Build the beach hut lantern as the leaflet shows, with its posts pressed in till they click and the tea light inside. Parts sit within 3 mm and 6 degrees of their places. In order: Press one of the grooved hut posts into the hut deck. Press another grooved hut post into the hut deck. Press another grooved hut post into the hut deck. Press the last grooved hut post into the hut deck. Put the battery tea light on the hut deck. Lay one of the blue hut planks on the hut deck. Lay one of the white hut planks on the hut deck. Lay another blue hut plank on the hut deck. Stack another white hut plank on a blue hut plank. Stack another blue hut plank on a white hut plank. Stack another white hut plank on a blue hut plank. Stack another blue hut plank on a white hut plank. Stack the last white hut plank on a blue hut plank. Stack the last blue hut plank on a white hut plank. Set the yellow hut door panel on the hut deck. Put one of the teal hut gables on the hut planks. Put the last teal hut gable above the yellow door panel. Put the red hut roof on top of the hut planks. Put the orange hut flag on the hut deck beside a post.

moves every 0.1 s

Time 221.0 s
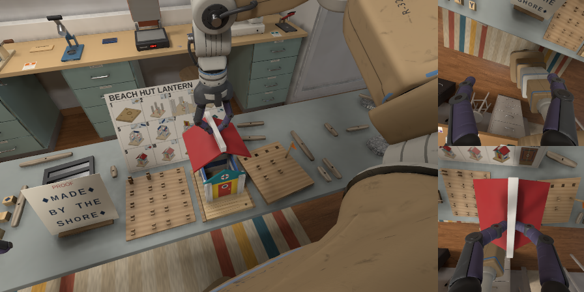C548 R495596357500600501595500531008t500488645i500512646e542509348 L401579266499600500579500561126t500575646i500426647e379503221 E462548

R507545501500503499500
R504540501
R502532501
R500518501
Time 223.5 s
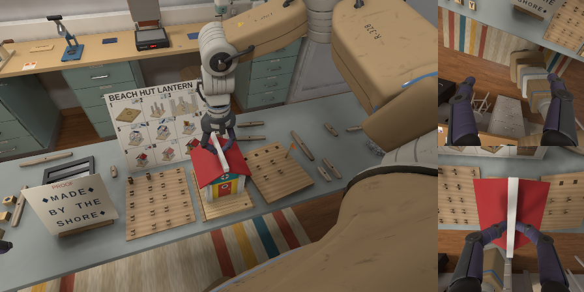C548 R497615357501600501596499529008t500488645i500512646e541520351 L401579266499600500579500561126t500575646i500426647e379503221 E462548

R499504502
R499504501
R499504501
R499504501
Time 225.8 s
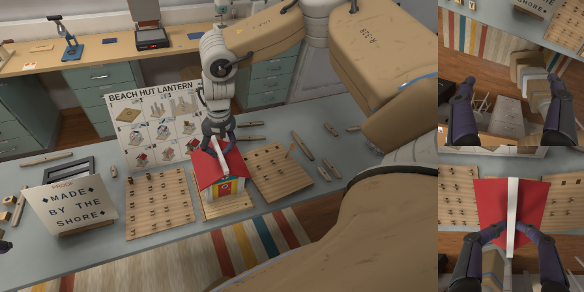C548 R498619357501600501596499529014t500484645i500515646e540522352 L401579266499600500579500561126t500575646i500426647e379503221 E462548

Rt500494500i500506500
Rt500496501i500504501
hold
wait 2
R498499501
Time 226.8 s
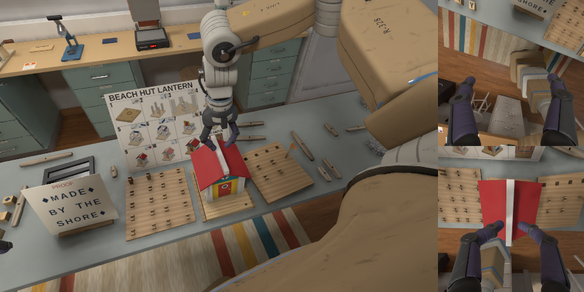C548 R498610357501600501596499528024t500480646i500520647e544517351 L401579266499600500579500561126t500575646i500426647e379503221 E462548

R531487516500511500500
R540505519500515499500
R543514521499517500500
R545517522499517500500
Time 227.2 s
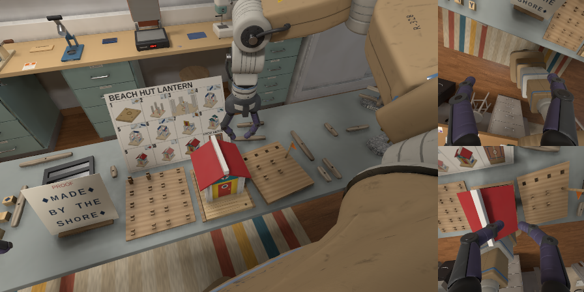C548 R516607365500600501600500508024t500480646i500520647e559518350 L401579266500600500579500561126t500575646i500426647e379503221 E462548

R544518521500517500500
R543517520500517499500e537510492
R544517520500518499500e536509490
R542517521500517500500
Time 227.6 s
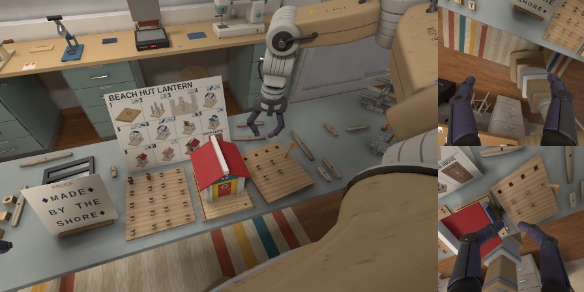C548 R533613372500600500599500485024t500480646i500520647e573523348 L401579266499600500579500561126t500575646i500426647e379503221 E462548

R543517521500517500500
R544517520500517499500
R542518520501516499500e528517489
R538519519501515500500e523518490
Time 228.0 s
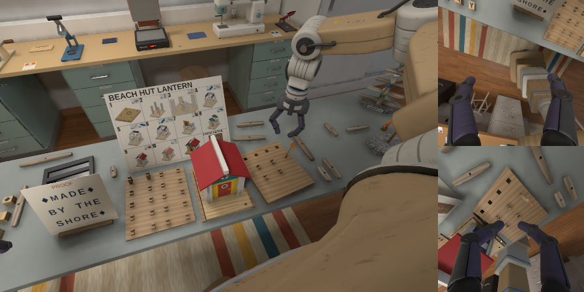C548 R554621381500600500590500457024t500480646i500520647e581529346 L401579266499600500579500561126t500575646i500426647e379503221 E462548

R530522515500510500500e515514493
R518523510500505499500e510513496
R508515505
R501505502
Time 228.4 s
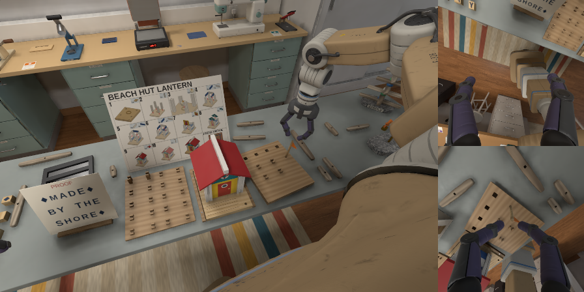C548 R564628385500600499586500448024t500480646i500520647e582534345 L401578266499600500579500561126t500575646i500426647e379503221 E462548

R499501501501500500500
hold
R498501502
hold
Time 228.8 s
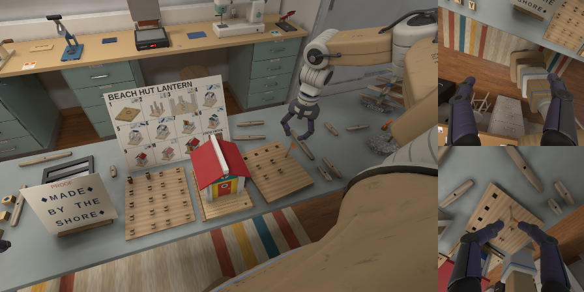C548 R564629385500600500586500448024t500480646i500520647e582534345 L401578266499600500579500561126t500575646i500426647e379503221 E462548

hold
hold
hold
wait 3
R499509501
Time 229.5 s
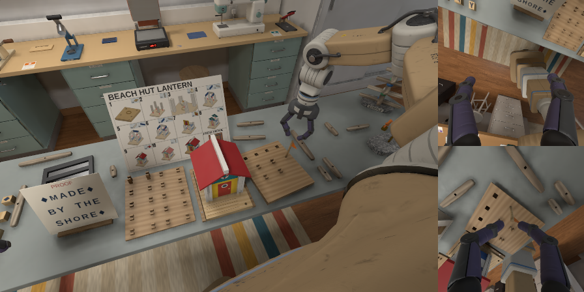C548 R564629386500600500586500448024t500480646i500520647e582534345 L401578266499600500579500561126t500575646i500426647e379503221 E462548

R500516500499501500500
R500519500
R499519501
R499518502
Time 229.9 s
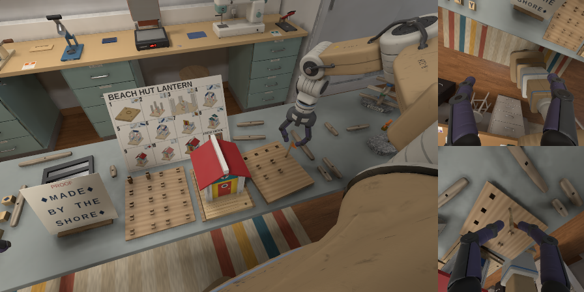C548 R564637385500600499585500448024t500480646i500520647e580537346 L401578266499600500579500561126t500575646i500426647e379503221 E462548

R499518502t500505500i500494500
R499518501
R499517501t500505500i500494500
R499511502t500505500i500494500
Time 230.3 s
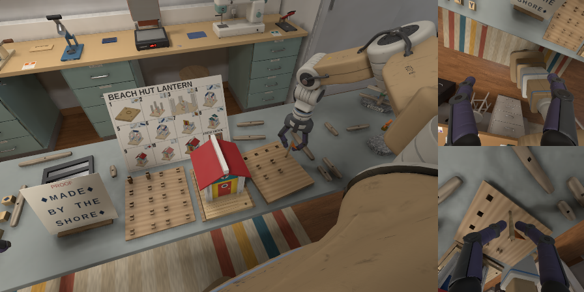C548 R564644385500600499585500448013t500485646i500514647e578541347 L401578266499600500579500561126t500575646i500426647e379503221 E462548

Rt500505500i500494500
Rt500505500i500494500
Rt500505500i500494500
R499501501t500502499i500496498
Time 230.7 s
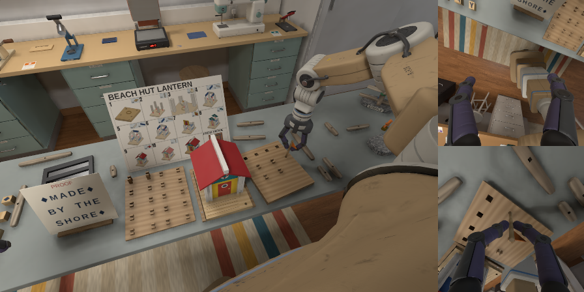C548 R564644385500600499585500448005t500489647i500510648e578541347 L401578266499600500579500561126t500575646i500426647e379503221 E462548

Rt500505497i500491495
Rt500506496i500489494
Ri500490496
Rt500507497
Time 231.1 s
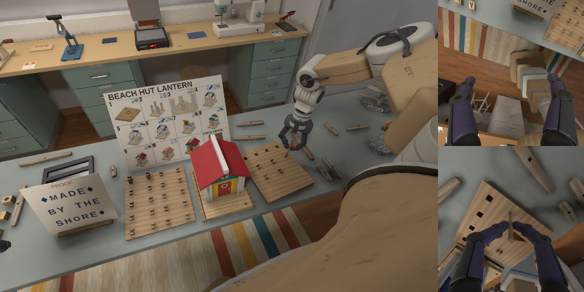C548 R564644385500600499585500448004t500489645i500509646e578541347 L401578266499600500579500561126t500575646i500426647e379503221 E462548

hold
hold
R499484501
R499467499500501499500
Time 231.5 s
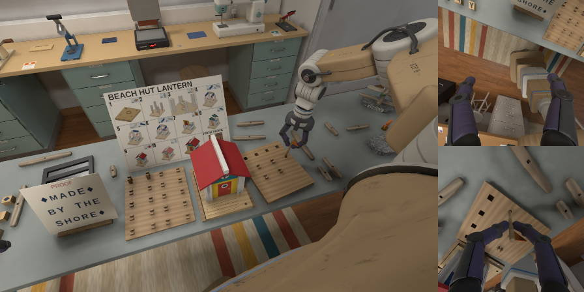C548 R564638385500600500585500447004t500489645i500509647e579540346 L401578266499600500579500561126t500575646i500426647e379503221 E462548

R495465490500506499500
R491471480500513500500
R487483472500521500500
R484496468499527500500
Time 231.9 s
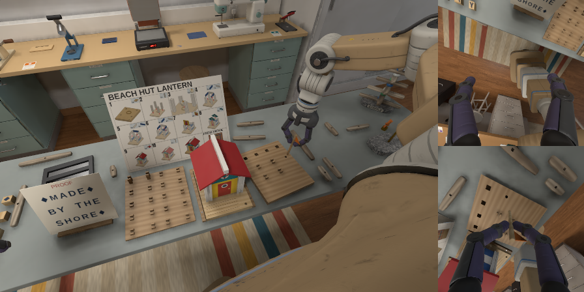C548 R561628377500600501574501433004t500489645i500509647e588535342 L401578266499600500579500561126t500575646i500426647e379503221 E462548

R481503466499530501500
R480505467499530501500
R478505468499531501500
R477505470499531501500e506499496
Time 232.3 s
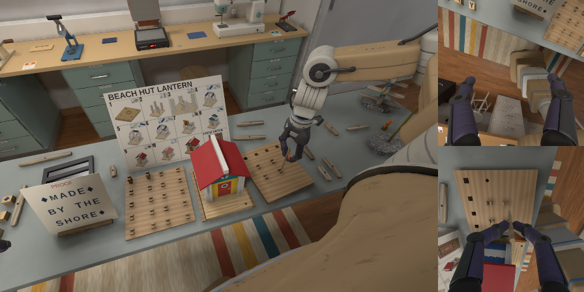C548 R553629362499600501537501407004t500489645i500509647e591536340 L401578266499600500579500561126t500575646i500426647e379503221 E462548

R475505471499530501500e501498499
R473506472499531501500
R471506473499531501500
R470505476499530502500
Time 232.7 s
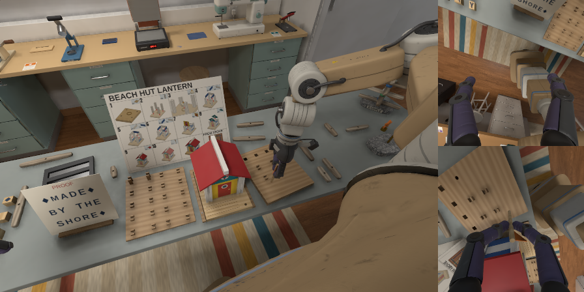C548 R540633348498600501487501401004t500489645i500509647e586537343 L401579266499600500579500561126t500575646i500426647e379503221 E462548

R469505477499530502500 L498501501
R468505478499531501500
R466505480498531501500e473502512
R467508482498528501500e471503511
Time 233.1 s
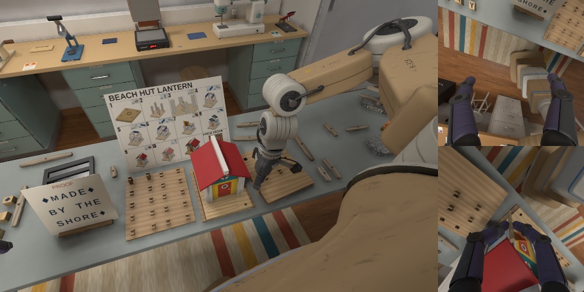C548 R528634340497600501449499414004t500489645i500509647e574539349 L401579266499600500579500561126t500575646i500426647e379503221 E462548

R472514486499522501500e473507508
R480519491500513501500
R489514496500506501500
hold
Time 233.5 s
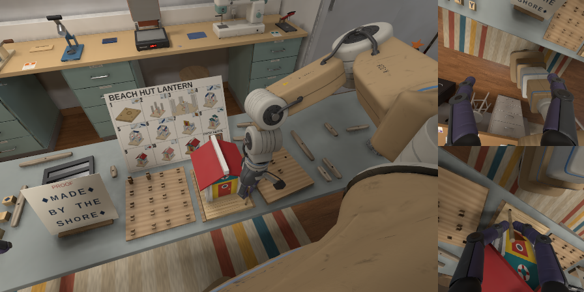C548 R519639335496600502431498428004t500489645i500509647e563542352 L401579266499600500579500561126t500575646i500426647e379503221 E462548

R499502501
hold
hold
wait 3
R500503502498501501500
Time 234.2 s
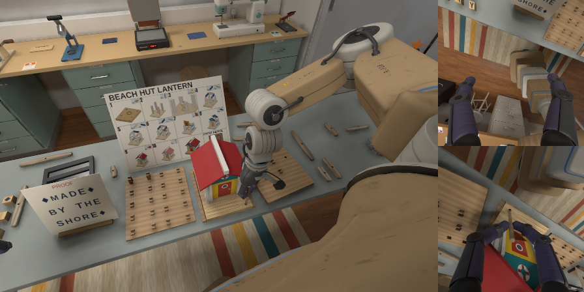C548 R519639335495600502431498428004t500489645i500509647e563543352 L401579266499600500579500561126t500575646i500426647e379503221 E462548

R501504503496502502500
R500503502497501502500
R499502501t500506498i500489495
hold
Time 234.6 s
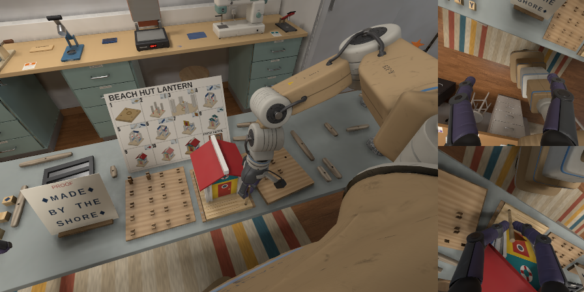C548 R520640335493600498430494429004t500489645i500509647e566543351 L401579266499600500579500561126t500575646i500426647e379503221 E462548

hold
hold
hold
hold
R499502501501500499500
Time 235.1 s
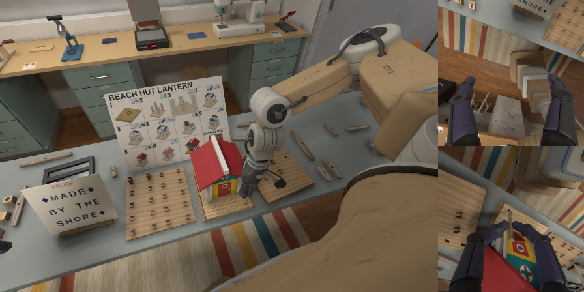C548 R520640335493600498430494429004t500489646i500509646e566543351 L401579266499600500579500561126t500575646i500426647e379503221 E462548

R499502501502500499500
R499502500502500499500
hold
R499501501
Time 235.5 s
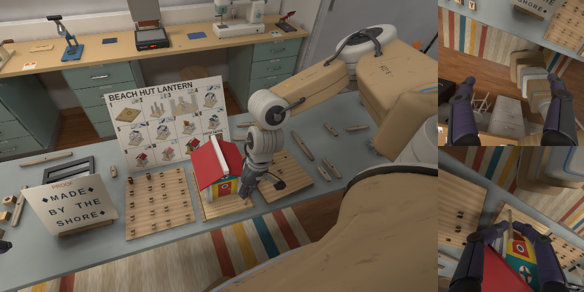C548 R520640335494600500430496429004t500489646i500509646e565543351 L401579266499600500579500561126t500575646i500426647e379503221 E462548

hold
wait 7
R499502501
R498502501500499499500
R498503501500499498500
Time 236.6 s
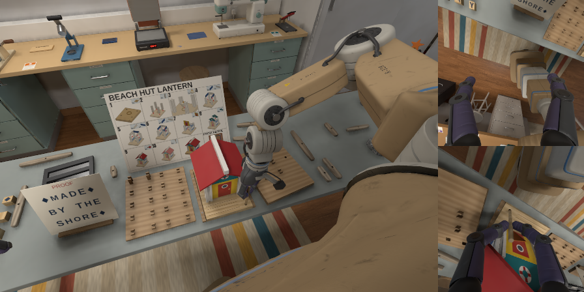C548 R519640335495600501430497428004t500489646i500509646e564543351 L401579266499600500579500561126t500575646i500426647e379503221 E462548

R499504502
R499505501t500507497i500490496
hold
R499503501
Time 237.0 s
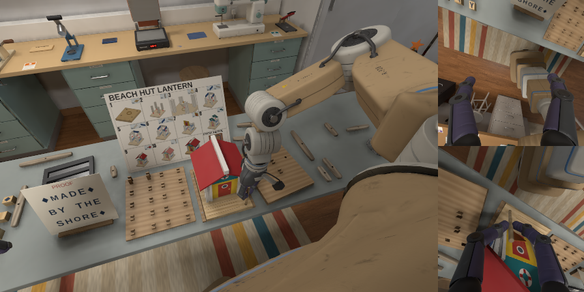C548 R519641335496600500431497428004t500489646i500509646e563544351 L401579266499600500579500561126t500575646i500426647e379503221 E462548

R499503501
R499503501
R499503502
R499504502500500501500
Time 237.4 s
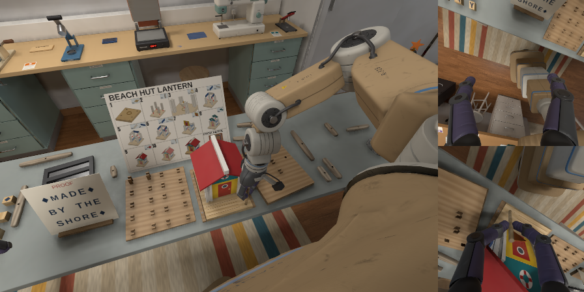C548 R519642335496600501431497428004t500489646i500509646e563544351 L401579266499600500579500561126t500575646i500426647e379503221 E462548

R500505501500500502500
R500505501499500502500
R499506501
R499505501500500501500
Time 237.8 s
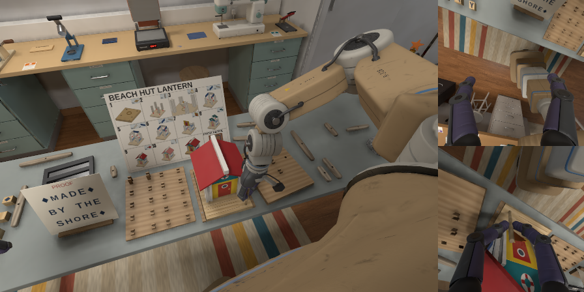C548 R519644335493600500431495428004t500489646i500509646e565545351 L401579266499600500579500561126t500575646i500426647e379503221 E462548

R499504501
hold
R499503501
R499503500
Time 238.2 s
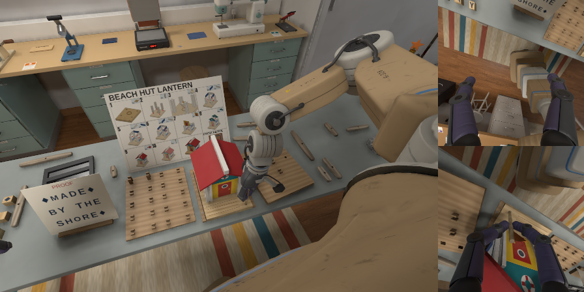C548 R519645335492600500431495428004t500489646i500509646e566546351 L401579266499600500579500561126t500575646i500426647e379503221 E462548

R499503500
R499503501
R499501501
hold
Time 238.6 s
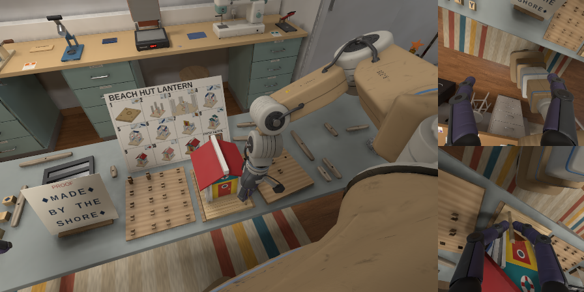C548 R519645335492600500431495428003t500489646i500509647e565546351 L401579266499600500579500561126t500575646i500426647e379503221 E462548

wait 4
Rt500506498i500490496
Rt500503499i500495498
R499502501t500499500i500501500
Rt500498500i500503500
Rt500496500i500504500
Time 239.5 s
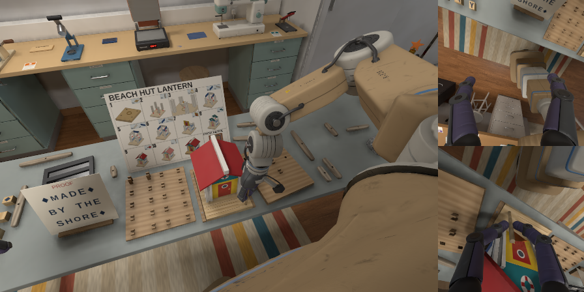C548 R519645335492600500431495428007t500488646i500511647e565546351 L401579266499600500579500561126t500575646i500426647e379503221 E462548

Rt500492500i500509500
Rt500494500
Ri500505500
Rt500499500i500502500
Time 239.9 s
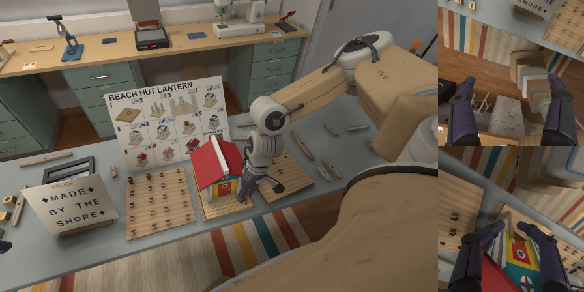C548 R519645335492600500431495428020t500481646i500518647e565546351 L401579266499600500579500561126t500575646i500426647e379503221 E462548

hold
hold
hold
R504492497
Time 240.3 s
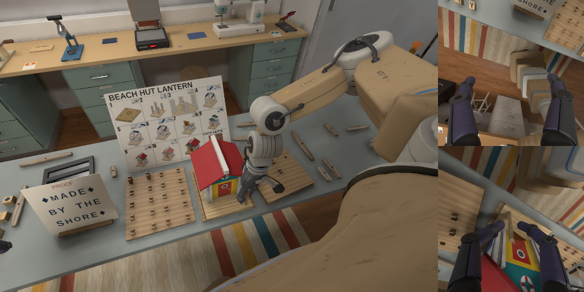C548 R519645335492600500431495428022t500481646i500519647e565546351 L401579266499600500579500561126t500575646i500426647e379503221 E462548

R507480494
R505465496
R501455499
R499456501
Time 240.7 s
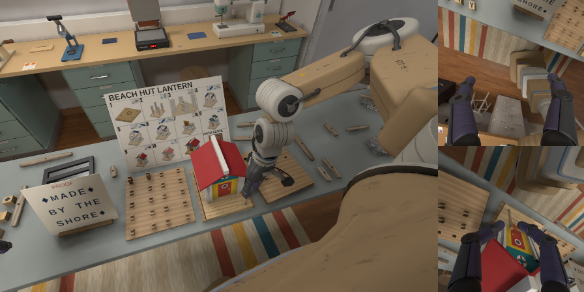C548 R522630333492600500431495428022t500481646i500519647e570538350 L401579266499600500579500561126t500575646i500426647e379503221 E462548

R499464502
R499480502
hold
hold
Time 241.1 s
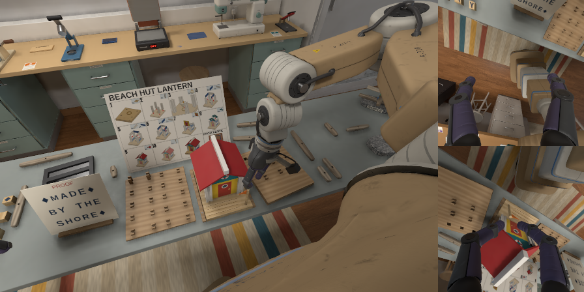C548 R522620333492600500431495428022t500481646i500519647e572533350 L401579266499600500579500561126t500575646i500426647e379503221 E462548

hold
R508493503t500494500i500506500
R518485505t500486500i500514500e529487488 L498501501
R524482505e535487483
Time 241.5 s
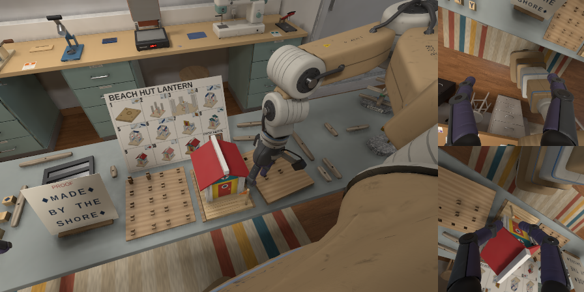C548 R526617334492600500431495428032t500475646i500524647e577531348 L401579266500600500579500561126t500575646i500426647e379503221 E462548

R526481505e541493480
R526481506t500497500
R525481508
R520485506 L498502502
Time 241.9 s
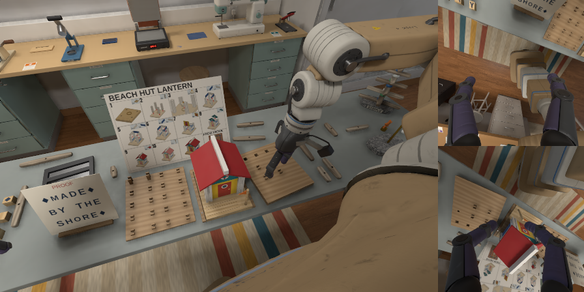C548 R538608336492600500431494428049t500467646i500533647e592530339 L401579266499600500579500561126t500575646i500426647e378503221 E462548

R514489505
R509491504499500499500
R505494502e511493488
R501498501
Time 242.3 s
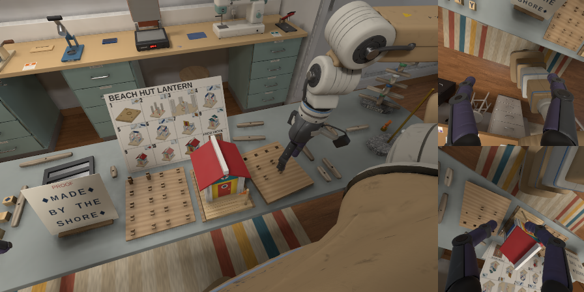C548 R543603338492600500431494428050t500467646i500533647e597525335 L400579266499600500579500561126t500575646i500426647e378503221 E462548

hold
R497501501500500499500
hold
hold
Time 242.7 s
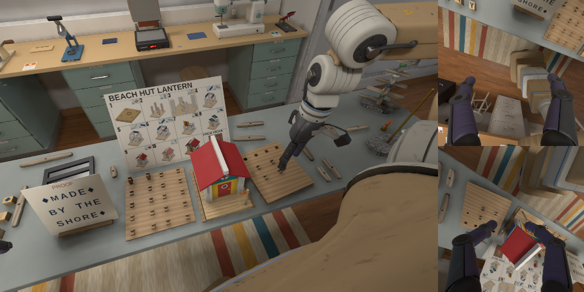C548 R543603338493600500431495428050t500467646i500533647e596524335 L400579266499600500579500561126t500575646i500426647e378503221 E462548

R498502501
hold
hold
hold
